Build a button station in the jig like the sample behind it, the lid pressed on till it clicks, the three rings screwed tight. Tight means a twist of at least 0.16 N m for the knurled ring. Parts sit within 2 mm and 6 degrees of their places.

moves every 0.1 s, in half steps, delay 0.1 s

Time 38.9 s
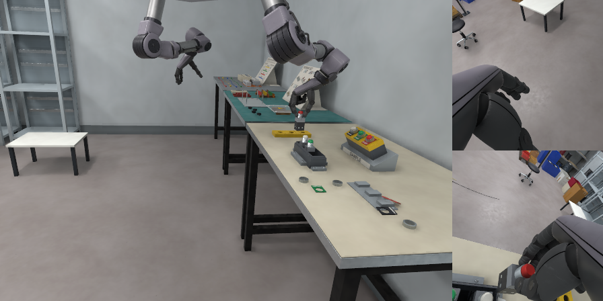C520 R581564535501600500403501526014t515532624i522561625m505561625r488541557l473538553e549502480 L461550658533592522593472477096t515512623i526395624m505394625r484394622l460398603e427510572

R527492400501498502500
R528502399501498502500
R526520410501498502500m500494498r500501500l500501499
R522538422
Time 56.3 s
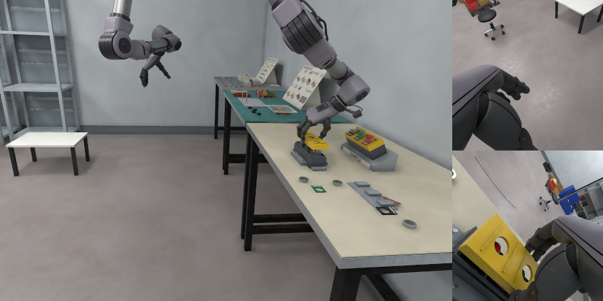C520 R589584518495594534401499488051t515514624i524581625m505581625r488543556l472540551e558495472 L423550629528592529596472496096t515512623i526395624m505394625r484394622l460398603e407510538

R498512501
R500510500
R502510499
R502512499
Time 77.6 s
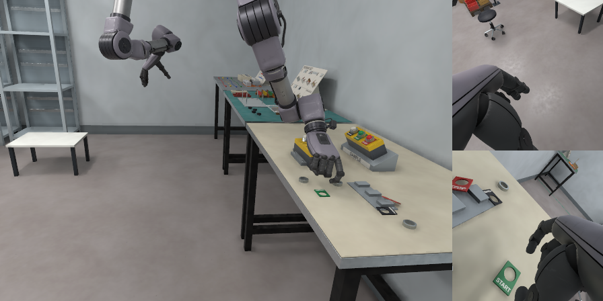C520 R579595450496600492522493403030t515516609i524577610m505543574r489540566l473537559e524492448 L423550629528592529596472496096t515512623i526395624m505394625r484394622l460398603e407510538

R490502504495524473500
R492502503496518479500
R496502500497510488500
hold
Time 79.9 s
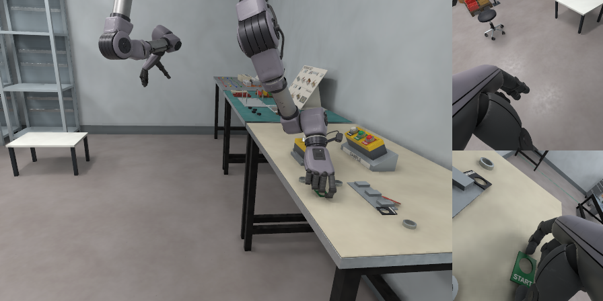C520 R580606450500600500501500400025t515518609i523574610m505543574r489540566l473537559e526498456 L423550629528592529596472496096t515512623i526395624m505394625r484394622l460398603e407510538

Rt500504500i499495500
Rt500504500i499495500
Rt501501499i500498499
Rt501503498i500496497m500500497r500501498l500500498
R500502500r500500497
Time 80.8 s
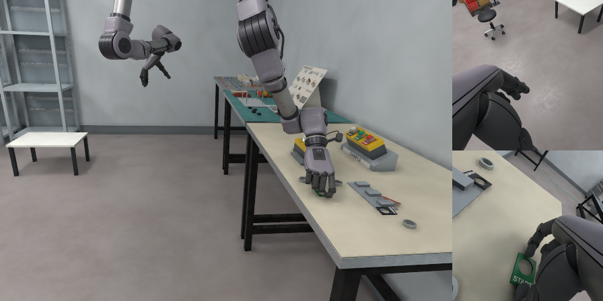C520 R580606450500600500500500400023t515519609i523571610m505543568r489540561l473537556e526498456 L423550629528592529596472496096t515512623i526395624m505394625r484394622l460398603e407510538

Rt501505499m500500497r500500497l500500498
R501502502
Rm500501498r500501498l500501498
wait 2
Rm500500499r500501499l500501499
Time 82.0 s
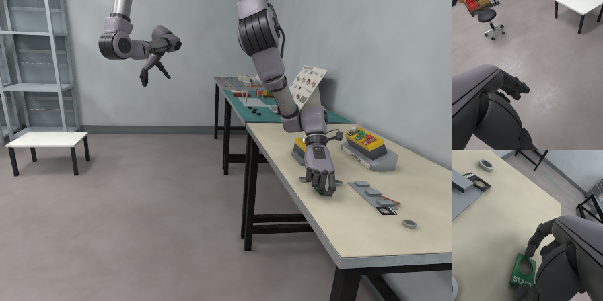C520 R580604450500600500501500400023t515520609i523571610m505544565r488542557l472539552e526497454 L423550629528592529596472496096t515512623i526395624m505394625r484394622l460398603e407510538

R504438540500472500500
R508434561501454502500
R508438576501440502500
R510444579500434500500
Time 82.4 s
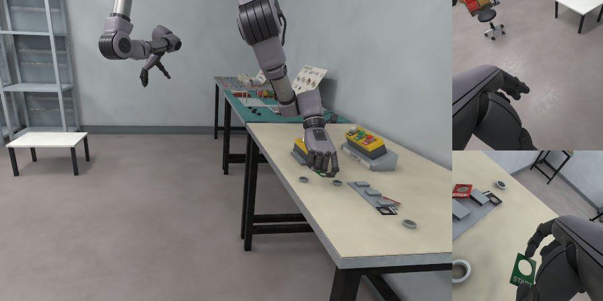C520 R581589460500600500527500404023t515520609i523571610m505544564r488542557l472539552e524489445 L423550629528592529596472496096t515512623i526395624m505394625r484394622l460398603e407510538

R509458582500430500500
R510470586502428499500
R509482589502428499500
R509492589500430500500
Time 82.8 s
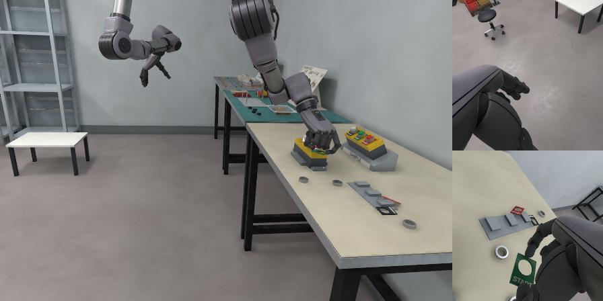C520 R583581478500600500570500429023t515520609i523571610m505544564r488542557l472539552e518489445 L423550629528592529596472496096t515512623i526395624m505394625r484394622l460398603e407510538

R511500595502430499500
R512506597502430499500
R512510597502434499500
R511512595502444499500
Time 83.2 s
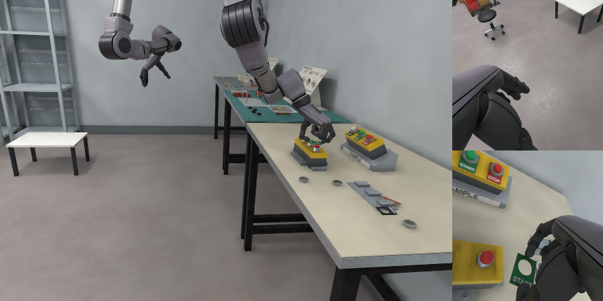C520 R585581498500600499596500472023t515520609i523571610m505544564r488542557l472539552e515495450 L423550629528592529596472496096t515512623i526395624m505394625r484394622l460398603e407510538

R510514586500458500500
R508512573501472502500
R506510551
R504506536502496499500
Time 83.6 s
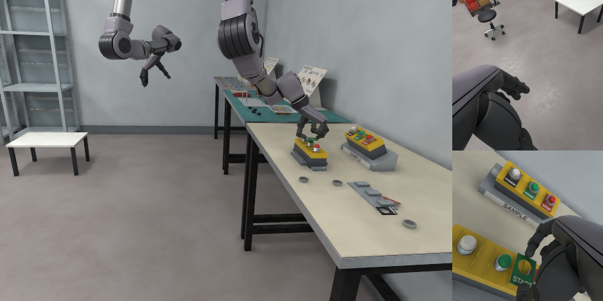C520 R587584515499600500600501499023t515520609i523571610m505544564r488542557l472539552e513502459 L423550629528592529596472496096t515512623i526395624m505394625r484394622l460398603e407510538

R502504518
hold
hold
hold
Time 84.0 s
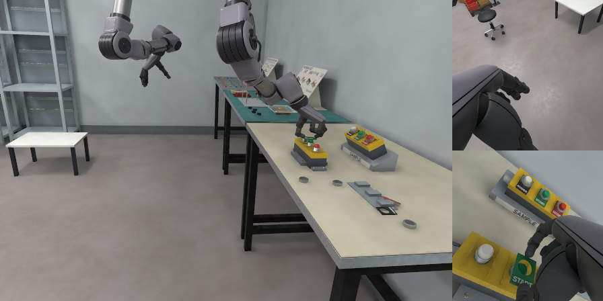C520 R587585518500600500600500500023t515520609i523571610m505544564r488542557l472539552e513503461 L423550629528592529596472496096t515512623i526395624m505394625r484394622l460398603e407510538

hold
R500504500503502501500
R500510500506504501500
R500512500506504501500
R500512500506502501500
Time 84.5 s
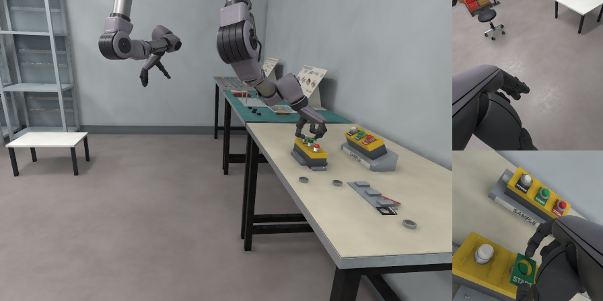C520 R587586518499600502600501498023t515520609i523571610m505544564r488542557l472539552e513504462 L423550629528592529596472496096t515512623i526395624m505394625r484394622l460398603e407510538

R500512500
R500510500500500500500
R500510500
R500512500
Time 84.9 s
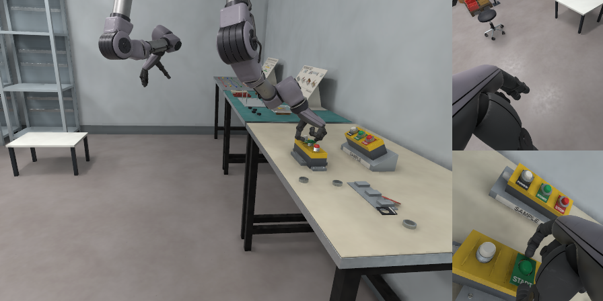C520 R587588518499600504600501498023t515520609i523571610m505544564r488542557l472539552e513504463 L423550629528592529596472496096t515512623i526395624m505394625r484394622l460398603e407510538

R500512500
R500512500
R500512500
R500510500
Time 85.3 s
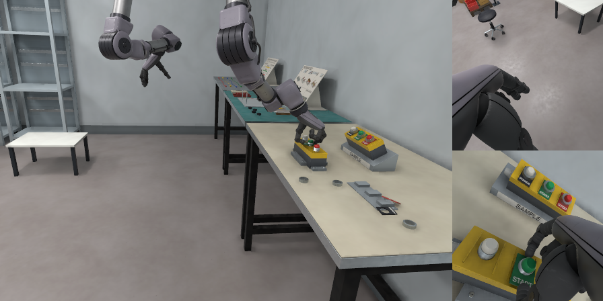C520 R587590518499600504600501498023t515520609i523571610m505544564r488542557l472539552e513505464 L423550629528592529596472496096t515512623i526395624m505394625r484394622l460398603e407510538

hold
R500500500
hold
Rt502506499i499495498
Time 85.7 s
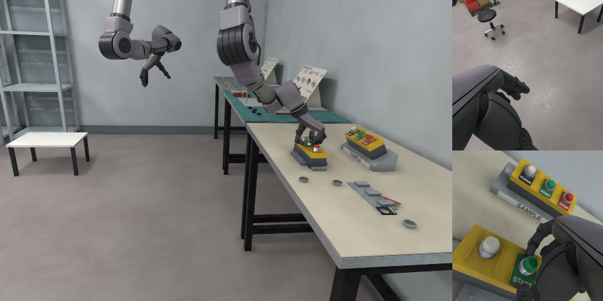C520 R588591518499600504600501498023t515519609i523570610m505544564r488542557l472539552e513505464 L423550629528592529596472496096t515512623i526395624m505394625r484394622l460398603e407510538

hold
hold
hold
Rt501503499i500497499
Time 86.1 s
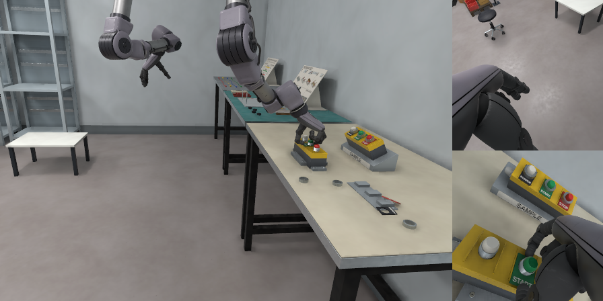C520 R588591518499600504600501498024t515519609i523571610m505544564r488542557l472539552e513505464 L423550629528592529596472496096t515512623i526395624m505394625r484394622l460398603e407510538

Rt500501500i500499500
Rt500499500i500501500
hold
Rt500498500i500502500
Rt500498500i500504500m500500502r500499502l500499501
Rt500496500i500506500m500499505r500499505l500499504
Rt500498500m500499507r500498506l500499505
Rm500500506r500499506l500499505
Rm500500504l500500504
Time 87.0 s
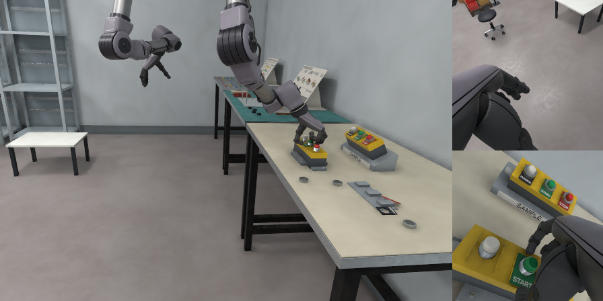C520 R588591518499600504600501498030t515515609i524576610m505543569r489541562l473538555e513505464 L423550629528592529596472496096t515512623i526395624m505394625r484394622l460398603e407510538

Rm500500503l500500502
Rr500500501l500500501
Rr500500501
hold
R499494498
R499482498
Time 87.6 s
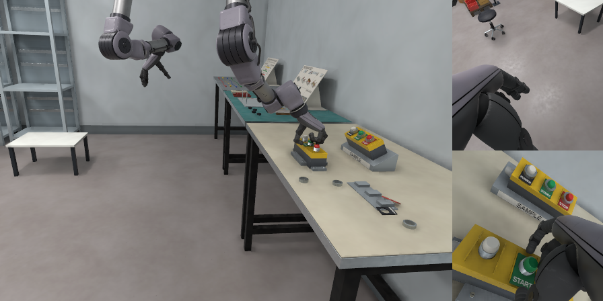C520 R588591518499600504600501498030t515515609i524577610m505543574r489540566l473538559e513505464 L423550629528592529596472496096t515512623i526395624m505394625r484394622l460398603e407510538

R500470500500500496500
R498462501501500487500
R496458500501500478500
R494460499501502471500
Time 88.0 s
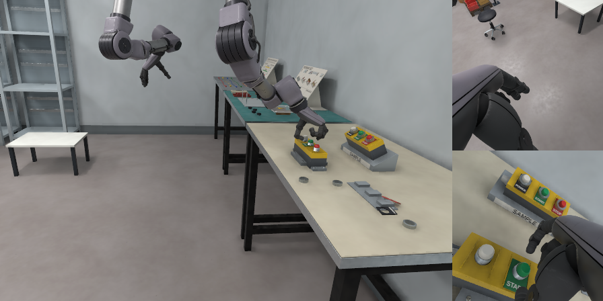C520 R587585518503600504600497497030t515515609i524577610m505543574r489540566l473538559e512503461 L423550630528592529596472496096t515512623i526395624m505394625r484394622l460398603e407510538

R496462500501502468500
R494464502501500468500
R496468500502500470500
R496478500502500477500
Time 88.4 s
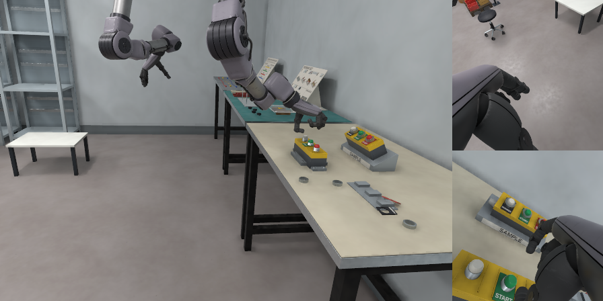C520 R587576518528596504596472497030t515515609i524577610m505543574r489540566l473538559e505501458 L423550629528592529596472496096t515512623i526395624m505394625r484394622l460398603e407510538

R497488499501500487500
hold
R501498502
hold
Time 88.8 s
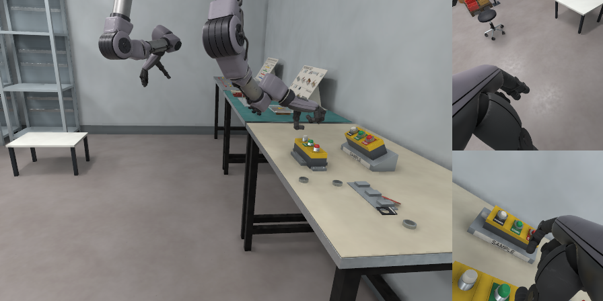C520 R587573518536593505593465496030t515515609i524577610m505543574r489540566l473538559e504500458 L423550629528592529596472496096t515512623i526395624m505394625r484394622l460398603e407510538

hold
B499499500
B496493502
B490484506
B484474510
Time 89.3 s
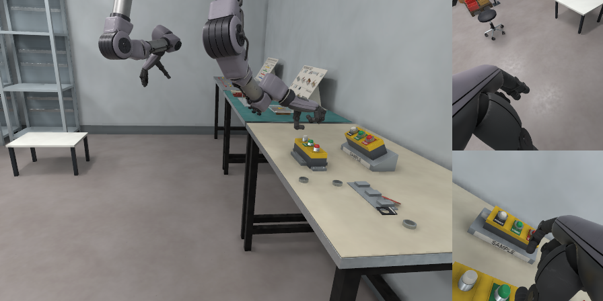C520 R588573517535593505594465497030t515515609i524577610m505543574r489540566l473538559e506501455 L423550628528592529596472496096t515512623i526395624m505394625r484394622l460398603e408510535

B479465512
R501500497 B475457515
B471451517
B468447519
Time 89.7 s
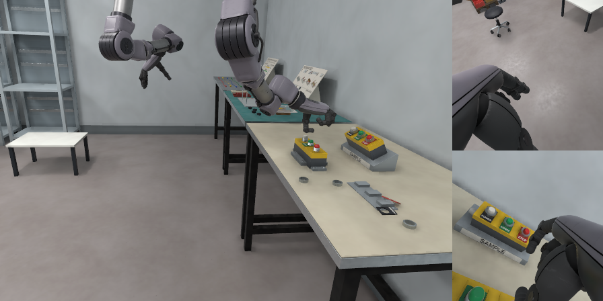C520 R595573507535593506594465500030t515515609i524577610m505543574r489540566l473538559e515501444 L427550612527592530596472499096t515512623i526395624m505394625r484394622l460398603e414510520

B466444520
B466443520
B467443520
B468445519
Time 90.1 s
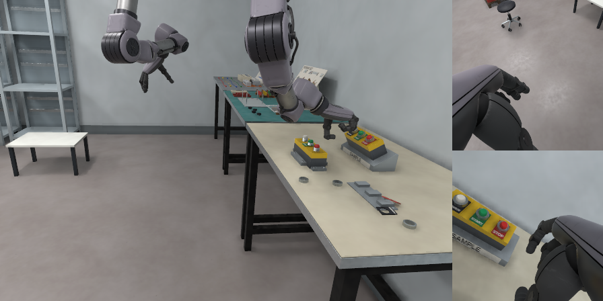C520 R608573490535593508593465505030t515515609i524577610m505543574r489540566l473538559e532501422 L435550585525592531596472505096t515512623i526395624m505394625r484394622l460398603e427510493

B470450518
B473454517
B477461514
B481469511
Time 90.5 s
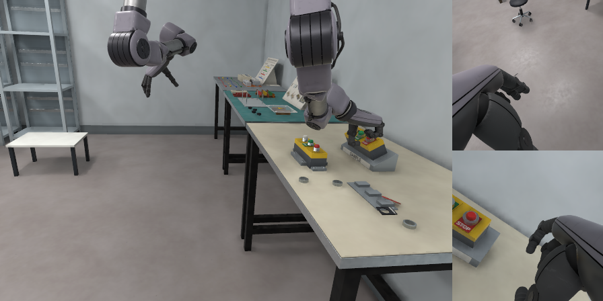C520 R623573473534593510593465511030t515515609i524577610m505543574r489540566l473538559e552501400 L444550558524592532595472511096t515512623i526395624m505394625r484394622l460398603e444510464

B487479507
B493488504
hold
hold
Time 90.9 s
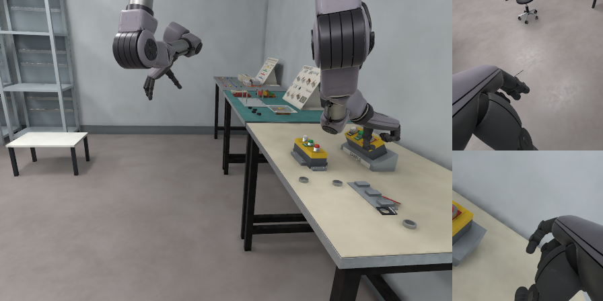C520 R629573468534593511593465513030t515515609i524577610m505543574r489540566l473538559e557500395 L448550549523592533595472512096t515512623i526395624m505394625r484394622l460398603e448510457

hold
hold
hold
hold
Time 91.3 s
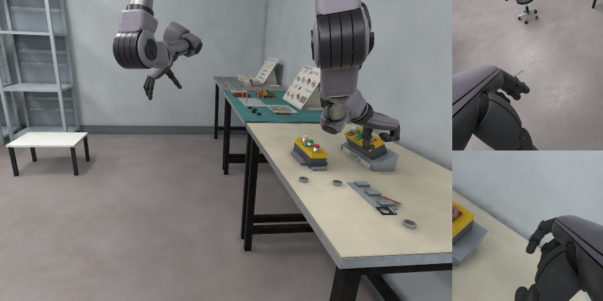C520 R628573469534593511593465513030t515515609i524577610m505543574r489540566l473538559e557501395 L448550550523592533595472512096t515512623i526395624m505394625r484394622l460398603e448510457

R495494489t501501500i500499500
R493488474t501502500i500498500
R487480454498502501500t501509499i499491498m500500498r500500498l500500499
R481474436496504500500t500502500i500498500m500501500r500500501l500500501
